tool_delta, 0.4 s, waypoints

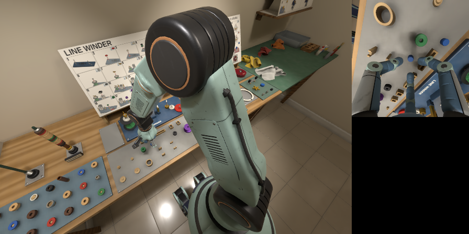R -139 629 301, 1 100 0, -55 0 84, 38, tips 0 -27 147, 23 13 147, -24 14 147. Base. Camera 669, 0 80 60, 100 0 0

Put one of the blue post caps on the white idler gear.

R501499507500501501501i500500500m500500500
